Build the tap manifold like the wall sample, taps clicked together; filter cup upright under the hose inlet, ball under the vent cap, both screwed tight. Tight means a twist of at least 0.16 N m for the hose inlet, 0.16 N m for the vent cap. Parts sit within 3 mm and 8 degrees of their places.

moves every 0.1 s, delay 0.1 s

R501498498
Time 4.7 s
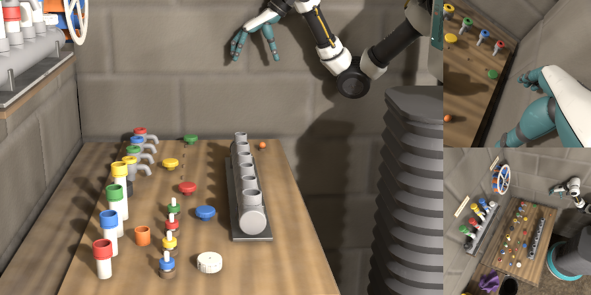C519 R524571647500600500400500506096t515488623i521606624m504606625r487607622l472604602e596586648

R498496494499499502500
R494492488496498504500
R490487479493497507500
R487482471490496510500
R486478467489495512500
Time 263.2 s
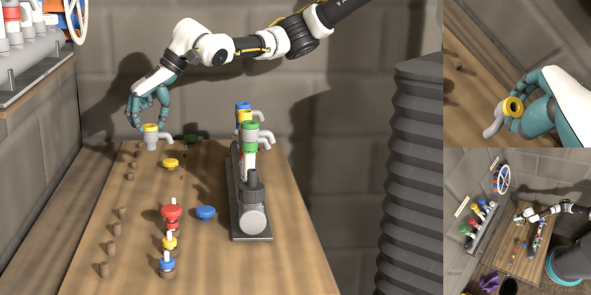C519 R462591555499600500404499472027t515525624i524567626m506567625r490543556l478542551e549550612

R529466472500501499500
R529466471
R528467473
R524471476
R519477481500500500500
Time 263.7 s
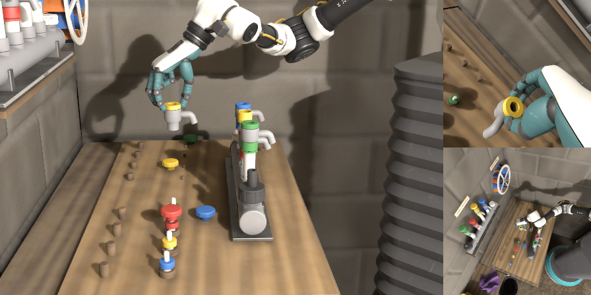C519 R475576542500600500404500473027t515525624i524567626m506567625r490543556l478542551e548553608

R513485487
hold
hold
hold
hold
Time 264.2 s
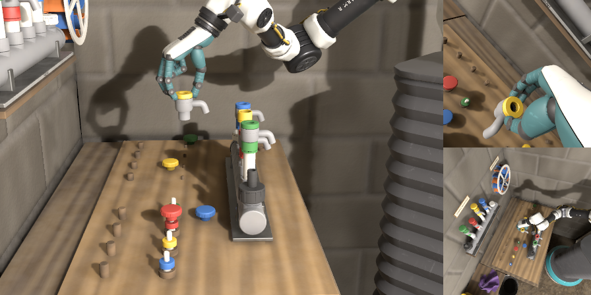C519 R480570537500600500404500473027t515525624i524567626m506567625r490543556l478542551e548557601

hold
R501498498
hold
hold
hold
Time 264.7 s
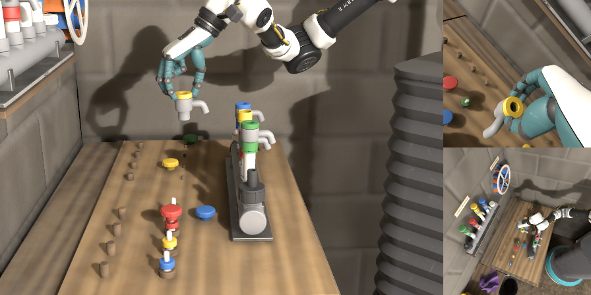C519 R480570537500600500404500473027t515525624i524567626m506567625r490543556l478542551e548557601

B499501495
B495504481
R501498500 B490509463
B487513448
B486514443
B487512448
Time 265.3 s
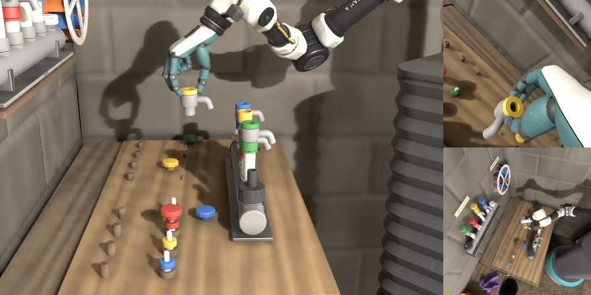C519 R485570556500600500401500484027t515525624i524567626m506567625r490543556l478542551e563557613

B489509461
B495504481
hold
hold
hold
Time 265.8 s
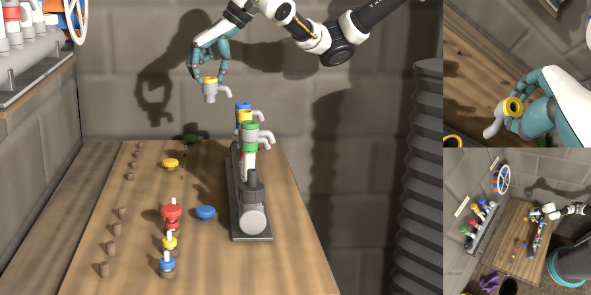C519 R492570570500600500400500493027t515525624i524567626m506567625r490543556l478542551e572557618

hold
hold
hold
hold
hold
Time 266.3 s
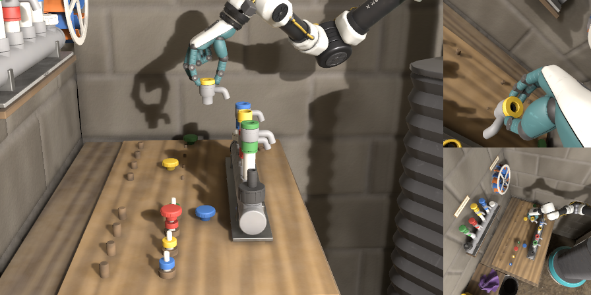C519 R492570570500600500400500493027t515525624i524567626m506567625r490543556l478542551e572557618

hold
R508497495500498500500
R517496491500495500500
R527494487500492500500
R533493485500491500500
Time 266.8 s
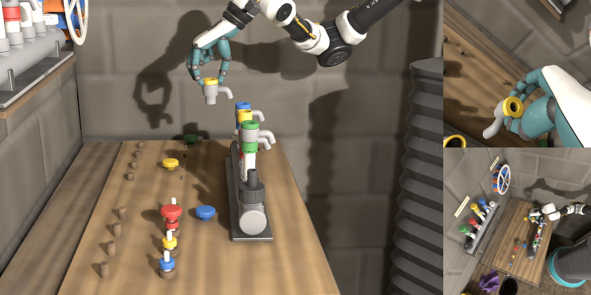C519 R496569568500600500401500488027t515525624i524567626m506567625r490543556l478542551e574556622

R536495483500490500500
R534499483500490500500
R527502486500492499500
R519503489500494499500
R510502493
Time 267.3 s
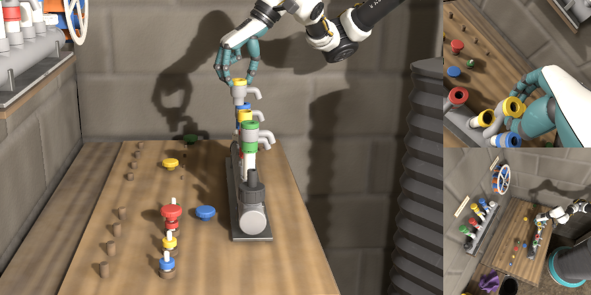C519 R511569561500600500403500474027t515525624i524567626m506567625r490543556l478542551e578556626

hold
hold
hold
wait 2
R500499497
hold
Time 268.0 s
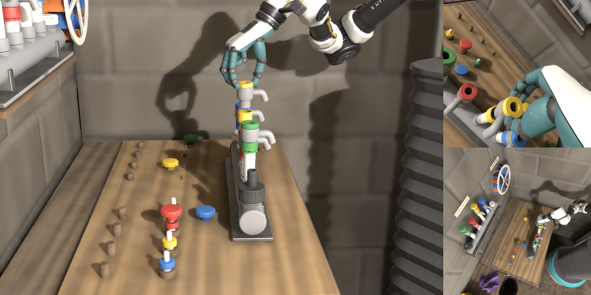C519 R513570560500600500404500471027t515525624i524567626m506567625r490543556l478542551e579558625

hold
hold
R501499498500501501500
R502501498500502502500
R502503498
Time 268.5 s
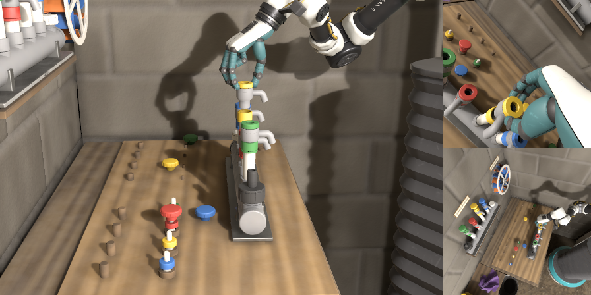C519 R513570560499600500404499473027t515525624i524567626m506567625r490543556l478542551e580560624

R501504498500501501500
R501504498
R501505498
R501505498
R500505499
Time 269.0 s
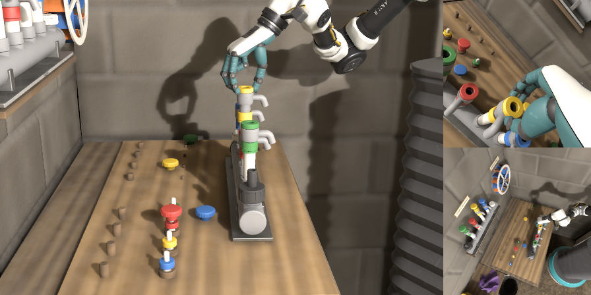C519 R513573560498600500404498474027t515525624i524567626m506567625r490543556l478542551e582562622

R500503498
hold
hold
hold
R501502498t505535486i497480493m499484493
R501506498t506541482i497477492m499481492
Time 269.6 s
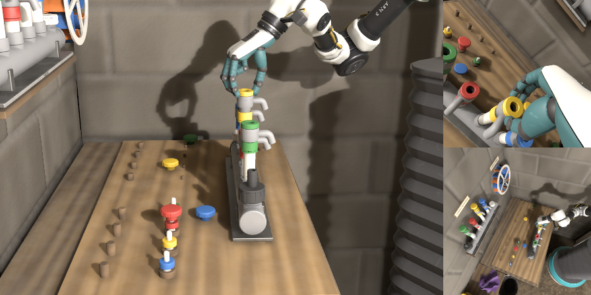C519 R513574560498600500404498473027t515525624i524567626m506567625r490543556l478542551e583564622

R500508498t506542481i497476491m499480491
R500508499i496475491
R501508498
R501510498
R500513498
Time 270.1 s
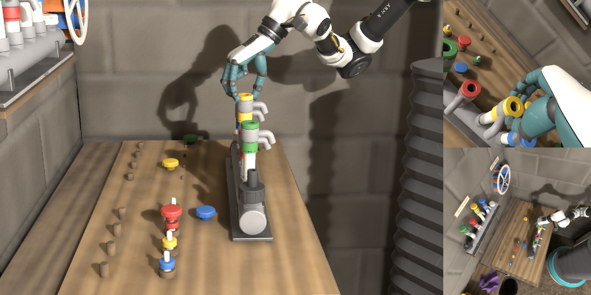C519 R514577560497600500404497473026t515526624i523567626m504566625r490543556l478542551e586566620

R500516498t505541481i497476491
R500516498
hold
hold
R500506499t503522494i499488497m501490497
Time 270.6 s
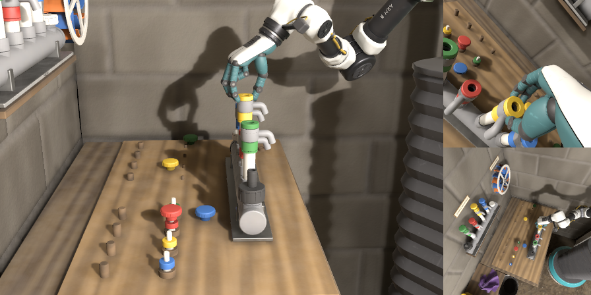C519 R514577560496600500404496473025t513526624i522567625m504566624r490543556l478542551e586567620

R500499499t500501500i500501500m500500501
R500498498t500498500i500502500m500502500
Rt500497500i500505500m500505500
Rt501491500i500511500m500512500r500498502l500499502
R501498498i500508500m501511500r500499504l500499503
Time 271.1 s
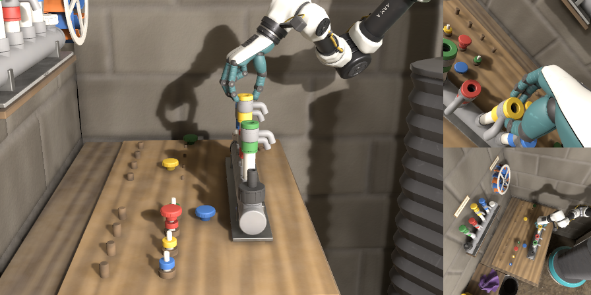C519 R513577560498600500404498474034t513521624i523571626m504569625r490543556l478542551e585565621

Rt501494500i501505500m502506500r500498507l501497504
Rt501499500l501499505
Rt501501500r500500504
Rt500500501i500501500m500501501r500500502l500500503
R501497498r500500502
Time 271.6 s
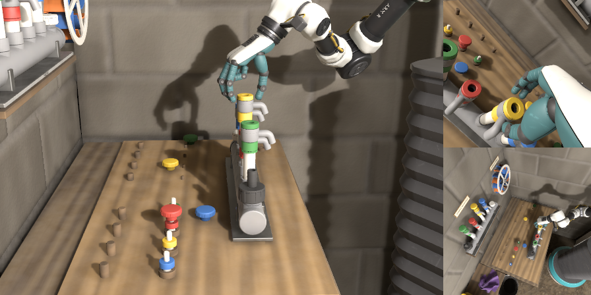C519 R513577560498600500404498473048t515515624i524578626m506578625r490541563l478540557e585565621

R501494498t500497500i500503500m500503500l500500502
R499484499500501500500i500503500r500500502
R495477502500502500500r500499501l501500501
R481483512500504500500
R466495522500506500500
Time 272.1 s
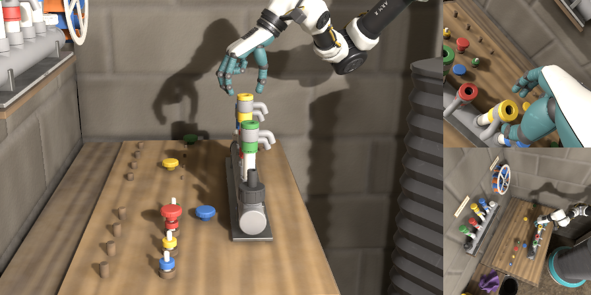C519 R512571561498600499403498475054t515512624i524581626m506581625r490540566l479539559e579557626

R460509530500507499500
R462518533500507500500
R468524535500507500500
R472527536500506501500
R476529539500506501500
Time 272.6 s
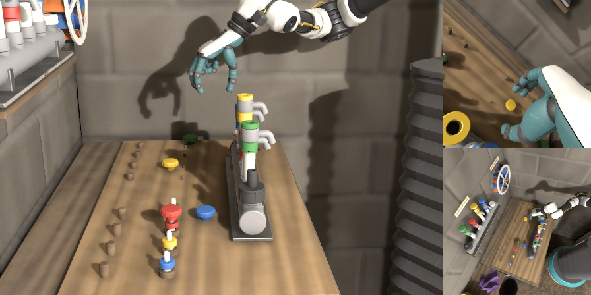C519 R493578578499600500401499487054t515512624i524581626m506581625r490540566l479539559e576541638

R479530540500506500500
R483531541501505500500
R485533542501505500500
R489532543501505500500
R491531543500505500500
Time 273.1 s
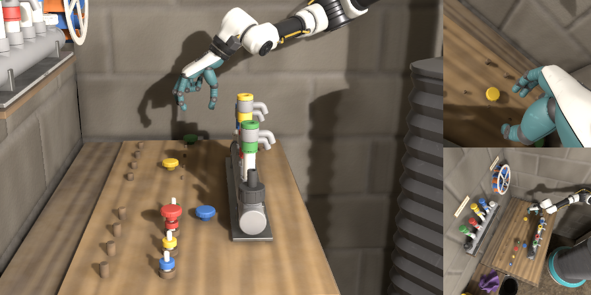C519 R483595599500600500400500496054t515512624i524581626m506581625r490540566l479539559e578539641

R493531545500504501500
R494531545500503501500
R495530546500503500500
R496528545500503500500
R496527545501503500500
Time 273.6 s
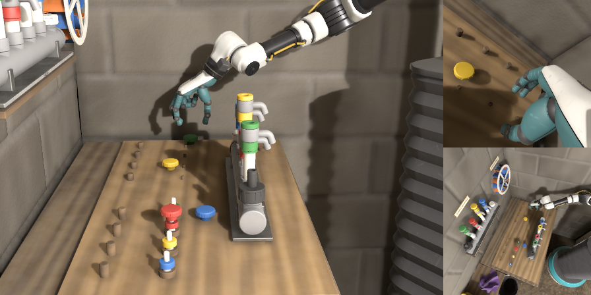C519 R480610621500600500400500502054t515512624i524581626m506581625r490540566l479539559e580542641

R496525544501503500500
R497519537
R498513527
R499505513
R501501503
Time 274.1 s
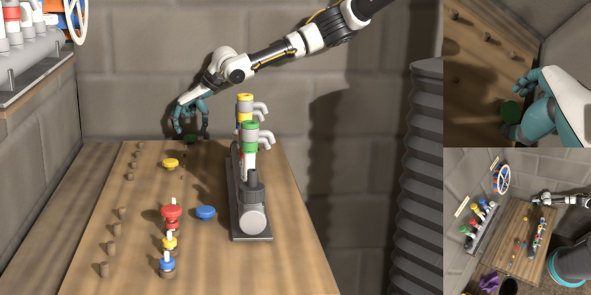C519 R477623642500600500400500506054t515512624i524581626m506581625r490540566l479539559e578548634

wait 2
R501497499
hold
R501500500
R500503501
R500507500
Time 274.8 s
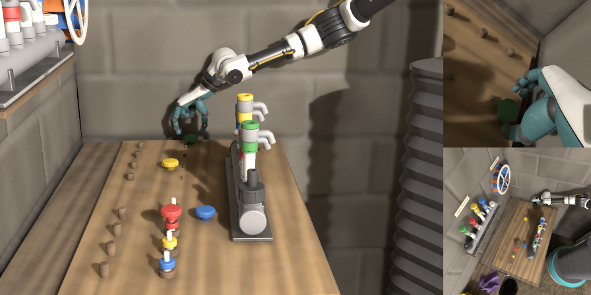C519 R477624643500600500400500506054t515512624i524581626m506581625r490540566l479539559e577549633

R500508499
R502507499t500513500i500488500m500488500
R502504499
R501501499t500512500i500487500m500488500
Rt500501500i500495500
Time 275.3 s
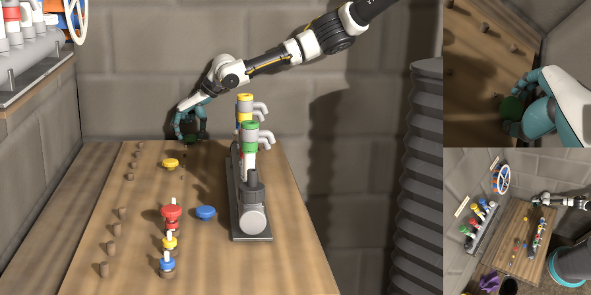C519 R477628643500600500400500506037t515520625i524573626m506572625r490540566l479539559e576551630

R502499499500501500500t501506499i499497499m500498499
Rt502514497i499495498m500497498r500500497l500500498
Rt502520495i499493497m500495497
R502499498i499492498r500500497l501500497
Ri499489498m500491498r500500497
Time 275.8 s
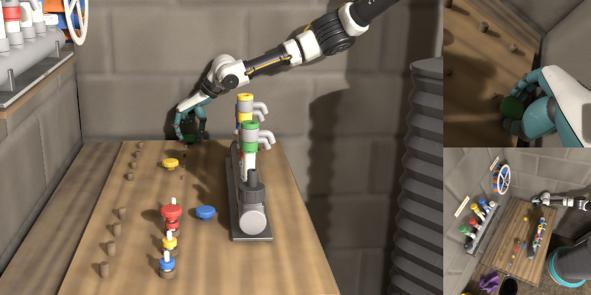C519 R476628643500600500400500507035t515521624i524572625m506571625r490540564l479539558e576552629

Rm500491498r500500497l501501498
R502496499r500500497l500500498
R502494499
R501489495500499500500r500500497l500500498
R500483488500497500500
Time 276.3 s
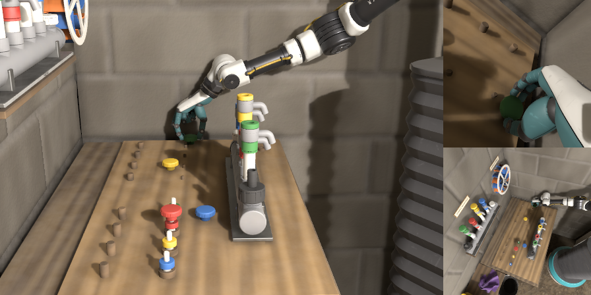C519 R477628643500600500400500507034t515521624i524571626m506571625r490540560l479539555e576551630

R498479475500493500500
R497480460500490500500r500501499l500501498
R496483449500488500500
R495486445500488500500
R495487444500488500500r499501499l500501499
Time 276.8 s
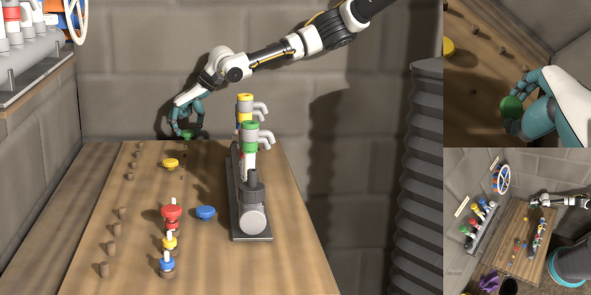C519 R475619626500600500400500491034t515521624i524571626m506570625r491541557l479541552e577550632

R496489444500488500500
R497489443500487500500
R497490443499487500500r500502499
R497490443499487501500
R498491445500488500500
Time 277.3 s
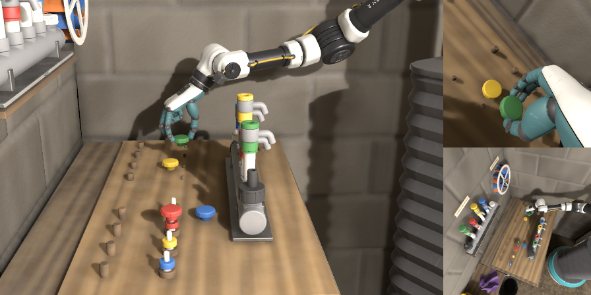C519 R472614597500600500405500469034t515521624i524571626m506570625r490542556l478541551e574558619

R499492444500488500500
R500492443500488500500
R501493443500488500500
R501494444500488500500
R502496445500488500500
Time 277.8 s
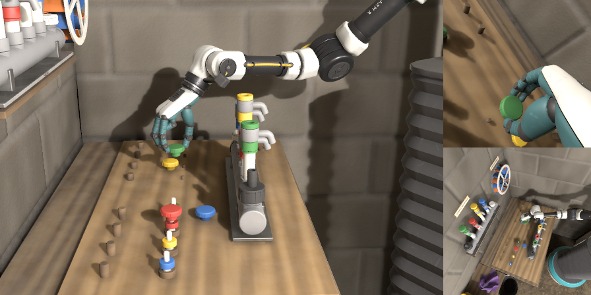C519 R472611568500600500414500450034t515521624i524571626m506570625r490543556l478541551e569565599

R503497444500488500500
R503498443500488500500
R504499444499488500500
R506501444499488501500
R507504446500488501500
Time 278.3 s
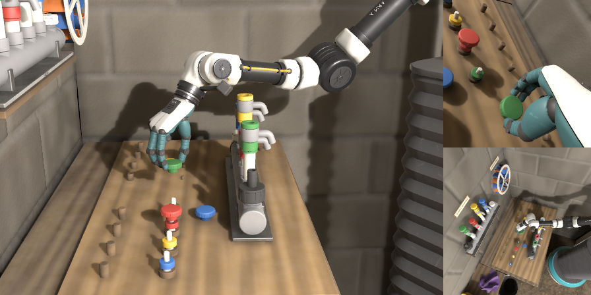C519 R472611539500600500427500432034t515521624i524571626m506570625r490543556l478541551e566564576

R506505453500490500500
R505504463500492500500
R504502477500495501500
hold
hold
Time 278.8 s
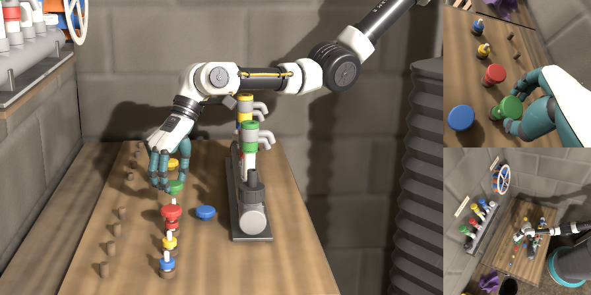C519 R474614520500600500437500422034t515521624i524571626m506570625r490543556l478541551e564561564

hold
R502498500
hold
R501498501500500499500
R500499503500500498500
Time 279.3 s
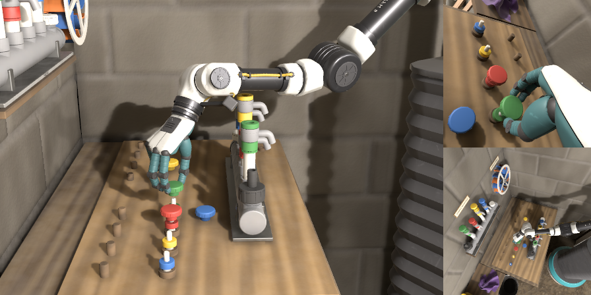C519 R475614520500600500437500422034t515521624i524571626m506570625r490543556l478541551e564561564

R500500503
R501502501
R501503500
R501503500
R501503499
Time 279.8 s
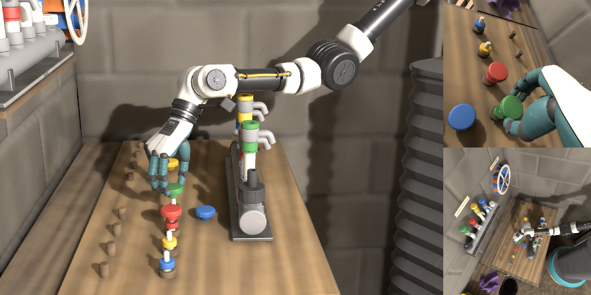C519 R474616521501600500437501422034t515521624i524571626m506570625r490543556l478541551e563560564

R502504500
R502503500
R502503500
hold
hold
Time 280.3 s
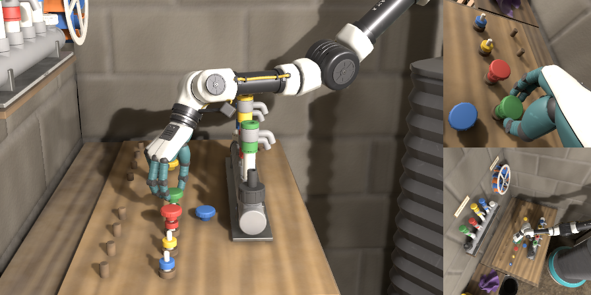C519 R474619521501600500437501422034t515521624i524571626m506570625r490543556l478541551e563560563

hold
hold
hold
R502498501
R503498502
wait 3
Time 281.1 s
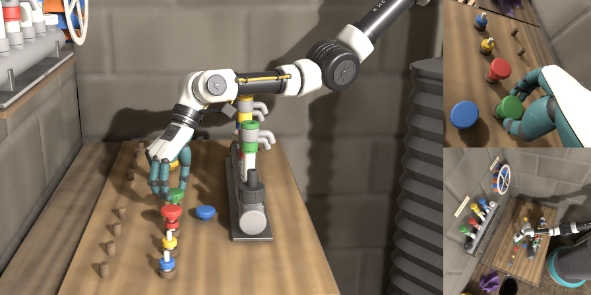C519 R475619521501600500437501422034t515521624i524571626m506570625r490543556l478541551e564560564

R501500500t501522495i498487497m500490496
R501504500t502533490i497482495m500484494r500500501l500500501
R502506500t503537487i497479494m500482493
R503509500t504538486r499500500
R503512500m499482493r500500499l500500499
